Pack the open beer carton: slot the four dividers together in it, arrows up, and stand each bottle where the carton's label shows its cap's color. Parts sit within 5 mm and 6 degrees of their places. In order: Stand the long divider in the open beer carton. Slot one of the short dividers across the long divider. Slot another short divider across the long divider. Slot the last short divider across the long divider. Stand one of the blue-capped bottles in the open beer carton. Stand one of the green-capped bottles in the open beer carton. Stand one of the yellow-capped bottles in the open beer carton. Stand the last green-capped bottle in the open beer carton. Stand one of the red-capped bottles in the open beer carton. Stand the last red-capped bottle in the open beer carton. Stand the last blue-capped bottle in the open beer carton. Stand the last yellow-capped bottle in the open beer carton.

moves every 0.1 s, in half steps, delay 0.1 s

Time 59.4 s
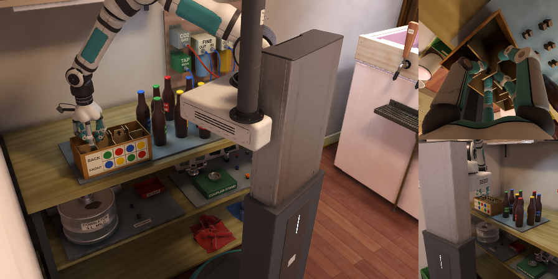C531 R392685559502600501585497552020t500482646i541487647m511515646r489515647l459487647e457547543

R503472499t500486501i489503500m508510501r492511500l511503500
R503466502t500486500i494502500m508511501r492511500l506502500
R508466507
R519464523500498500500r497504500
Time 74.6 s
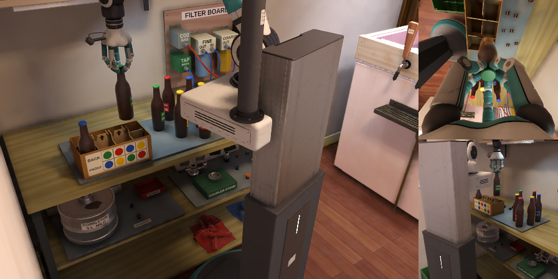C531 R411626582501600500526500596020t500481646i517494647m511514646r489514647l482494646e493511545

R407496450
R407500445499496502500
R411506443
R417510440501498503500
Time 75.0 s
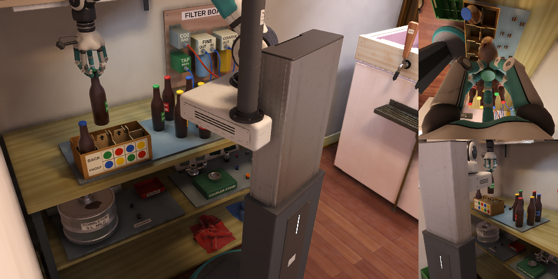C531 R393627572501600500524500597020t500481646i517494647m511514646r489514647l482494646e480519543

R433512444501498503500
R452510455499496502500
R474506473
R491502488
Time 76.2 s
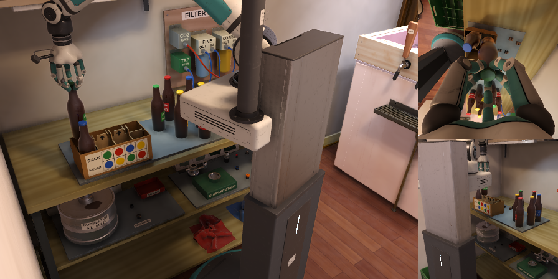C531 R380637562500600500522500598020t500481646i517494647m511514646r489514647l483494646e470527541

R503546502t500515492i478509486m488483488
R504554500
R504570498
R504582498
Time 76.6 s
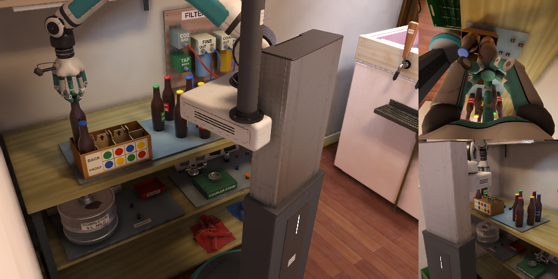C531 R380651562500600500522500598020t500482646i517494647m511515646r489514647l483494646e466533542

R503578499
R504560500
R504536500
R504518500
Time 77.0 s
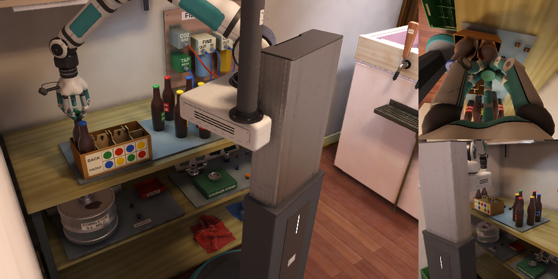C531 R380664562500600500522500598020t500482646i517494647m511515646r489514647l483494646e461540543

hold
R502498501
R502498501
hold
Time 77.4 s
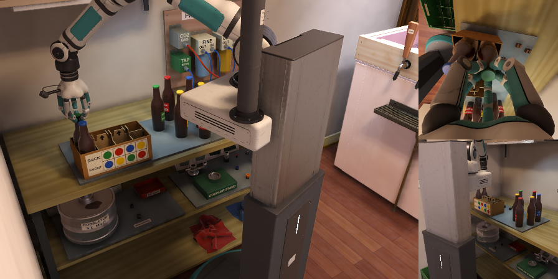C531 R380664562500600500522500598022t500481646i518494647m511515647r489515647l482494646e461540543

R504500500t500511494i483507490m491486491r510486491l515505491
R504502500t500504498i494502497m497495497r504495497l505502497
Rt500499500i501500500m500501500r500501500l499500500
hold
Rt500499500m500501500r500501500
Ri501500500m501500500r500501500l499500500
R503500499t500497500i503499500m502502500r498502500l498499500
R503488499t500493500i508498500m505506500r495507500l493498500
R504476500t500489500i510497500m506509500r493510500l488496500
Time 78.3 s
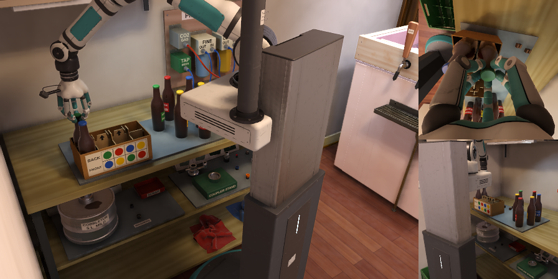C531 R380664562500600500522500598030t500476647i522493647m513518647r486518647l478493646e461540543

R506466501t500489500i511497500m507510500r493510500l486495500
R511464504t500493500r496507500l492497501
R525460512r498503500l497499501
R544456524
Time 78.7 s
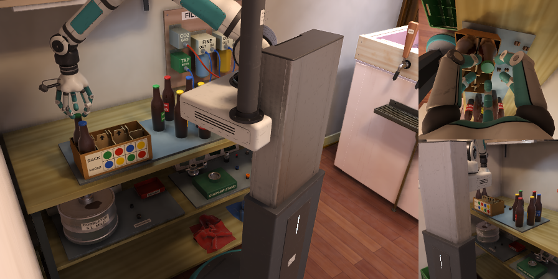C531 R384655564500600500522500598052t500466647i532490647m520527647r480527647l467489647e464535543

R565452536
R581454548
R589464555
R591474558
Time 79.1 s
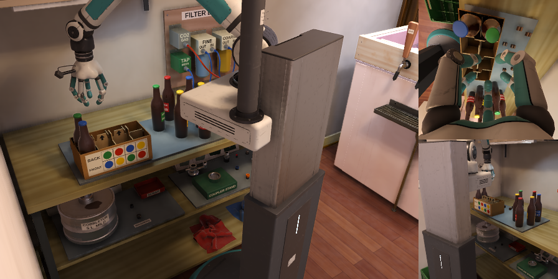C531 R398648573499600500522500598052t500466647i533490647m520528647r480527647l467489647e476523546

R593484559
R595490559
R595496559
R594500560
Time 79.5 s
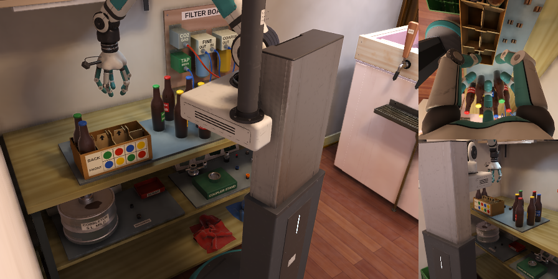C531 R420646586499600500522500598052t500466647i533490647m520528647r480527647l467489647e487516550

R593504559
R594506558
R594510558
R594514558
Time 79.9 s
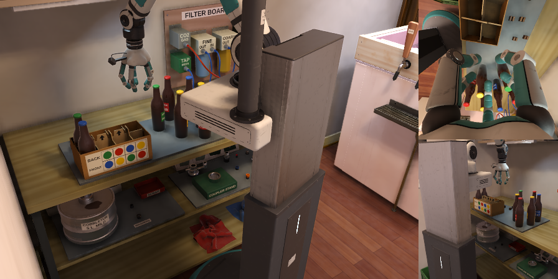C531 R437647597499600500522500598052t500466647i533490647m520528647r480527647l467489647e496512554

R595518556
R595520556
R594524553
R591526551
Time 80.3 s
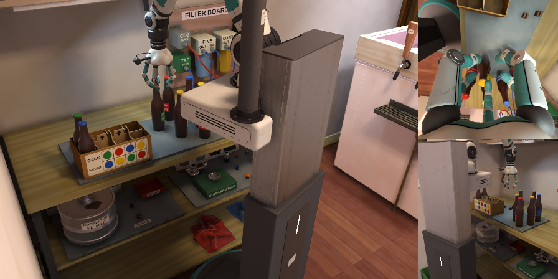C531 R460653610499600500522500598052t500466647i533490647m520528647r480527647l467489647e502512560

R578526541
R561522531
R535514519
R517506507
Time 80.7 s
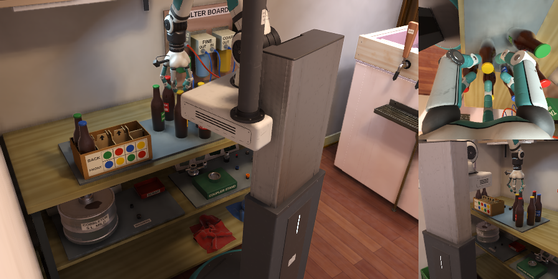C531 R470657616499600500522500598052t500466647i533490647m520528647r480527647l467489647e506513565

hold
R503500499
hold
hold
R501504498t500502500i497501500m499498500r501498500l502501500
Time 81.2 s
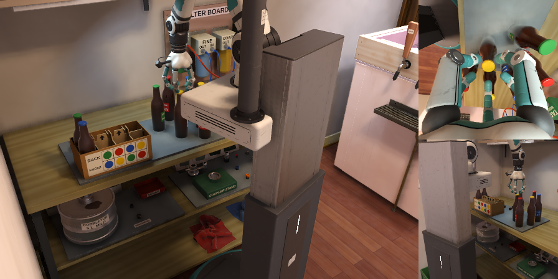C531 R471657616500600500522500598052t500466647i533490647m520528647r480527647l467489647e506513566

R501512498t500505500i494502500m497496500r503496500l505502500
R503524499498500499500t500505500m497496500l505502500
R503532499t500505500i494502500m497496500r504496500l506502500
R503528499t500505500i494502500m497496500r504496500l506502500
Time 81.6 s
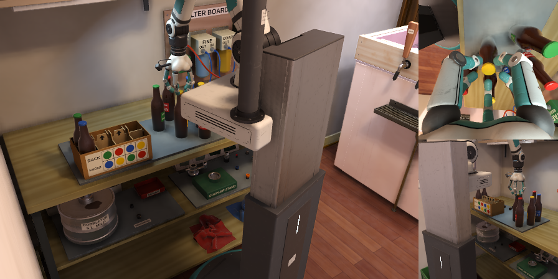C531 R471662616500600499522500598042t500471647i527491647m518524647r483523647l472491647e504516569

R500518500t500505500i494502500m497496500r503496500l506502500
R503508499t500505500i494502500m497496500r503495500l506502500
Rt500505500i494502500m497496500r503495500l506502500
R503498499t500505500i494502500m497496500r503495500l506502500
